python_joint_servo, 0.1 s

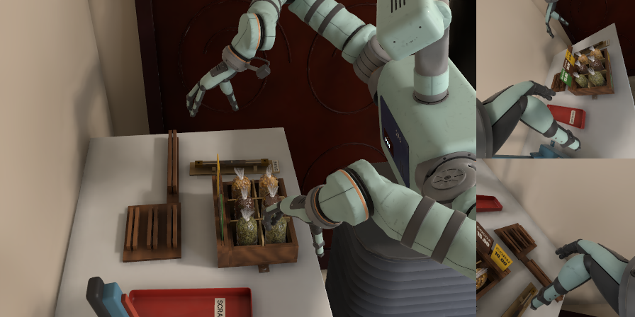R joints 118 72 -79 120 107 -90 99, 512 -131 244, 1 1 -100, 99 10 1, 81, tips 13 -10 103, 18 89 104, 4 89 105. L joints 75 117 -40 131 142 -65 13, 396 266 251, 1 0 -100, -71 71 -1, 81, tips 13 10 103, 18 -89 104, 3 -89 106. Torso joints 165. Base. Camera 545 837 923, -7 -76 -65, -100 9 0
right.servo_j([2.063, 1.250, -1.380, 2.087, 1.860, -1.578, 1.727])
right.gripper.move(0.081)
right.move_thumb(0.013, -0.010, 0.103)
right.move_index(0.018, 0.089, 0.104)
right.move_middle(0.004, 0.089, 0.105)
left.servo_j([1.306, 2.042, -0.701, 2.288, 2.471, -1.130, 0.230])
left.gripper.move(0.081)
left.move_thumb(0.013, 0.010, 0.103)
left.move_index(0.018, -0.089, 0.104)
left.move_middle(0.003, -0.089, 0.106)
torso.move(0.165)
base.move(0.000, 0.000, 0.000)

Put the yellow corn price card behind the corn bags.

right.servo_j([2.057, 1.305, -1.367, 2.091, 1.884, -1.576, 1.673])
right.move_thumb(0.013, -0.011, 0.104)
right.move_index(0.018, 0.088, 0.105)
right.move_middle(0.004, 0.088, 0.105)
left.servo_j([1.306, 2.042, -0.701, 2.287, 2.470, -1.131, 0.229])
left.move_thumb(0.013, 0.010, 0.104)
left.move_index(0.018, -0.089, 0.105)
left.move_middle(0.004, -0.089, 0.106)
